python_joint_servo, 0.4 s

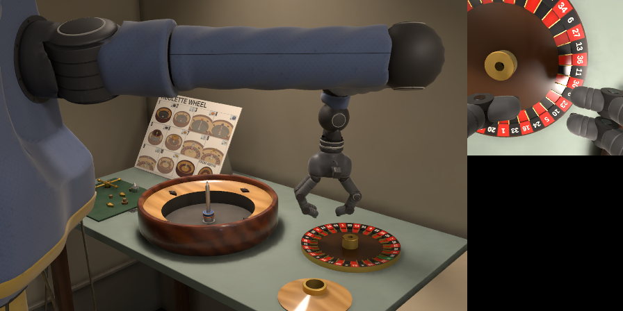R joints 106 85 -122 110 -74 -2 10, 533 -641 83, -2 5 -100, -23 97 5, 46, tips 0 -35 159, 15 33 160, -15 33 160. Torso joints 759. Base. Camera -903 -731 716, 93 22 -31, 22 -98 -3
arm.servo_j([1.845, 1.488, -2.121, 1.917, -1.300, -0.027, 0.182])
arm.gripper.move(0.046)
arm.move_thumb(0.000, -0.035, 0.159)
arm.move_index(0.015, 0.033, 0.160)
arm.move_middle(-0.015, 0.033, 0.160)
torso.move(0.759)
base.move(0.000, 0.000, 0.000)

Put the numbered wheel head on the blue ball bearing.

arm.servo_j([1.805, 1.542, -2.099, 1.806, -1.282, -0.017, 0.023])
